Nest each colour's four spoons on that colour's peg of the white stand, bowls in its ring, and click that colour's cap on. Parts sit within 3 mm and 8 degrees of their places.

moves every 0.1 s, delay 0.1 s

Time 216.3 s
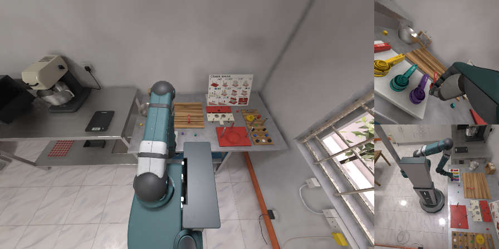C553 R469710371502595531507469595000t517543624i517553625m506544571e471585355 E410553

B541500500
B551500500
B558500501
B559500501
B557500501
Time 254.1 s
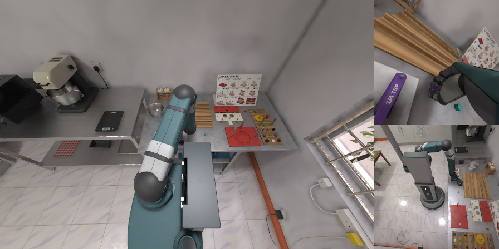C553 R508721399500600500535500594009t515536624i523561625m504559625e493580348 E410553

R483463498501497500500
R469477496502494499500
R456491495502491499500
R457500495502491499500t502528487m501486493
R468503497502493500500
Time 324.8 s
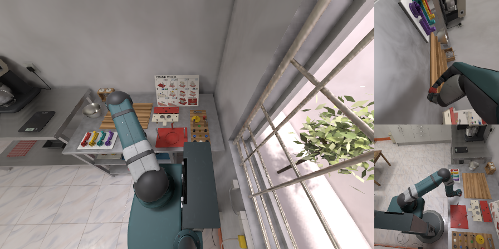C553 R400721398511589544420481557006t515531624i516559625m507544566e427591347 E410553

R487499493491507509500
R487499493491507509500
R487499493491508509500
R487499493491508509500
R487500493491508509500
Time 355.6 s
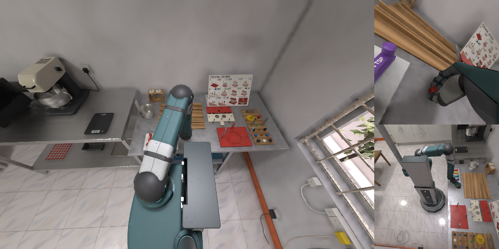C553 R500728390500600500531500595011t515533624i524560625m506559625e491588352 E410553

Rt501514495i499492497m499493497
Rt501514496i499491497
Rt501515496
Rt502515495
Rt502516495m500493497
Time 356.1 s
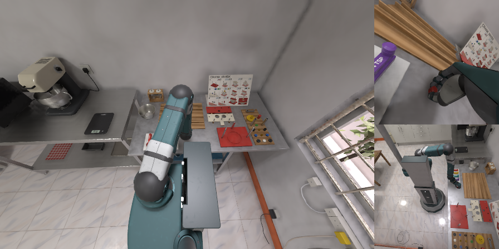C553 R500728390500600500531500595011t515533624i524559625m506559625e491588352 E410553

R500497500t502517494
R500491500i498491497m500492496
R500478500
R500460500t502518494i498490497
R494455501500498500500
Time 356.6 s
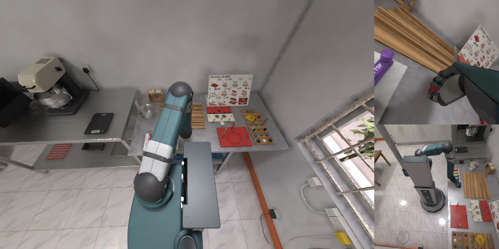C553 R500718390500600500531500595010t515534624i524559625m506559625e490578348 E410553

R484462502500496500500t503519493m500491496
R471477506500493500500t503520493i497489496
R458490510501489500500
R449498510501487500500
R445500508501487500500
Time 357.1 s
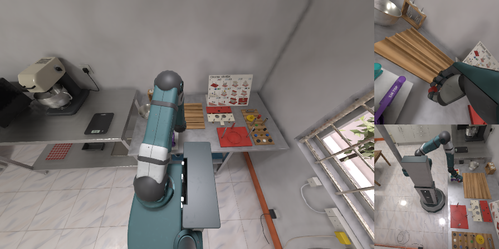C553 R482707393501600501516499599010t515534624i524559625m506559625e478568345 E410553

R444500506501487500500
R444500505501487501500
R444500502501487501500
R444501499501487501500
R444500497501488501500
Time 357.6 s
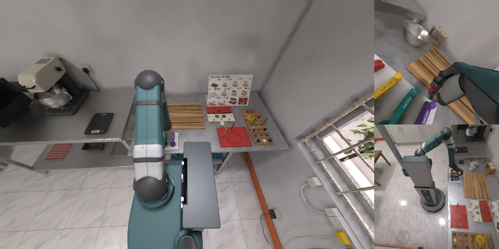C553 R453707395500600503491497600010t515534624i524559625m506559625e461569346 E410553

R444500496501488501500
R443500494501487501500
R444500492501487501500
R453501492501489501500
R467503494500493501500
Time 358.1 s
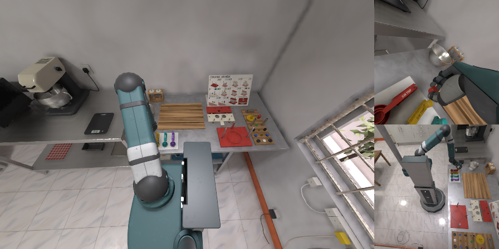C553 R426707393499600505469495595010t515534624i524559625m506559625e445570344 E410553

R481503496500496501500
R492501498
R497500499
hold
hold
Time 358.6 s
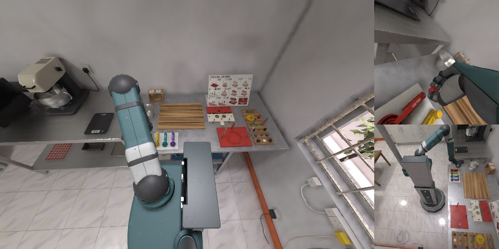C553 R420708392498600505466495594010t515534624i524559625m506559625e442571344 E410553

R500511500499504503500
R501520499498507505500
R501517500498505504500
R500509501
R500505500
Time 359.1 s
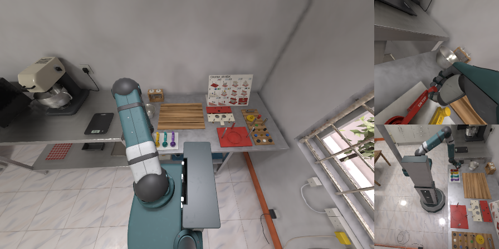C553 R420715392494600503473496596010t515534624i524559625m506559625e441577347 E410553

R500505500
R500505500500500500500
R500505499
R500505499
R500505499
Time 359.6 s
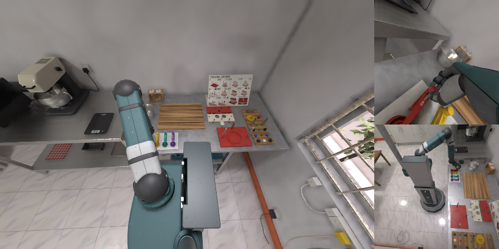C553 R420717392493600503473495596010t515534624i524559625m506559625e440579348 E410553

R500505499
R500506500
R500506499
hold
hold
R500501499
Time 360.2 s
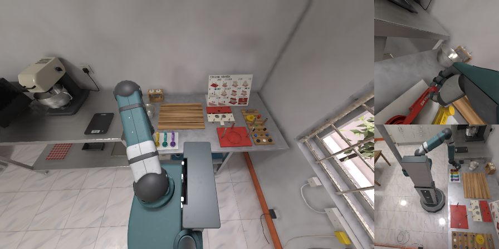C553 R420717392493600503473495596010t515534624i524559625m506559624e440580349 E410553

R500498499
R500498499
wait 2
Rt501510497i499494498m500495498
Rt500499500i500499500m500499500
Rt500498500i500502500m500502500
Rt500496500i500504500m500504500
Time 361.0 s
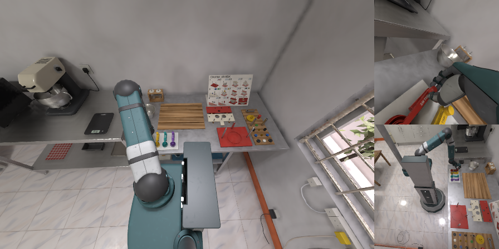C553 R420717392494600503473496596014t515532624i524561626m506560625e441579348 E410553

Rt500492500i500509499m500509499
Ri500509499m500510499
Ri500506500m500507500
Ri500502500m500502500
Ri500499500
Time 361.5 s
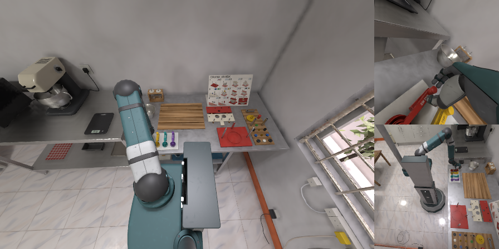C553 R420717392494600503473496596030t515524624i524570625m506570625e441579348 E410553

Ri500499500m500499500
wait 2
R500493500t500489500i500511500m500511500
R500484499
R503473494
R507465487m500503500
R511464480
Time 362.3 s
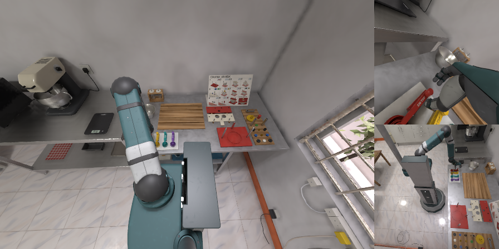C553 R421708390494600503473495596051t515514624i524580625m506580625e443569342 E410553

R513466476500500499500
R513467474
R513468475
R511474479500500499500
R508482485
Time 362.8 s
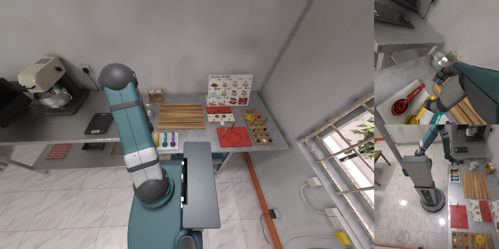C553 R428689377495600504473495596052t515513624i524580625m506580625e449552328 E410553

R504491493
R501497498
hold
hold
hold
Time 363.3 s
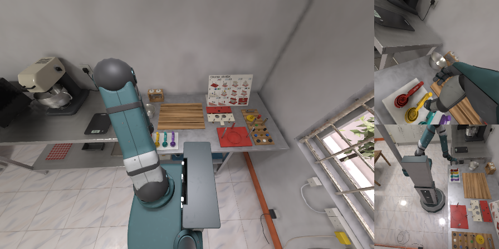C553 R430686374495600504473495596052t515513624i524580625m506580625e450549326 E410553

hold
hold
hold
hold
hold
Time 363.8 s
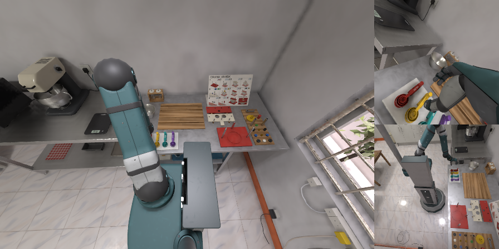C553 R430686374495600504473495596052t515513624i524580625m506580625e450549326 E410553

hold
hold
hold
hold
hold
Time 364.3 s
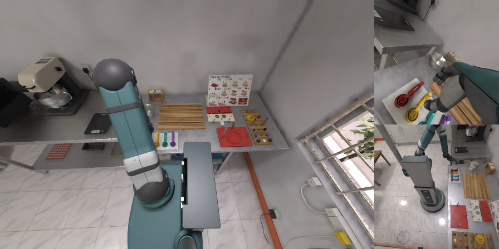C553 R430686374495600504473495596052t515513624i524580625m506580625e450549326 E410553

done
